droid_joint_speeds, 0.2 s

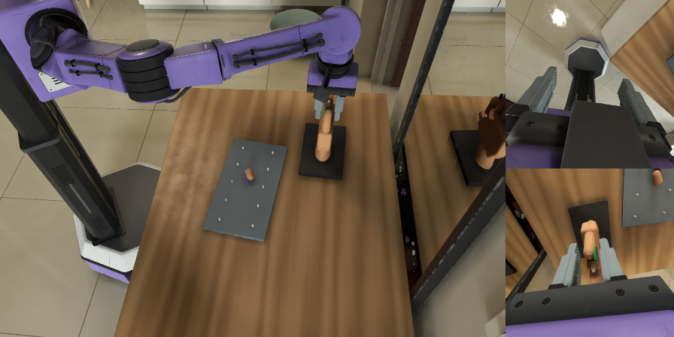R joints 126 59 46 63 77 107 87, 549 -533 1043, 0 0 -100, -83 56 0, 30. L joints 152 14 58 90 1 -104 88, 423 26 1209, 0 0 -100, 0 -100 0, 94. Torso joints 755. Base. Camera 179 -1066 1716, 19 56 -81, 91 -40 -6

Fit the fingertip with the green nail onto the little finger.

[0.00, 0.00, 0.00, -0.01, 0.00, 0.00, 0.00, 0.68, 0.00, 0.00, 0.00, 0.00, 0.00, 0.00, 0.00, 0.00, 0.000, 0.000, 0.000, 0.00]
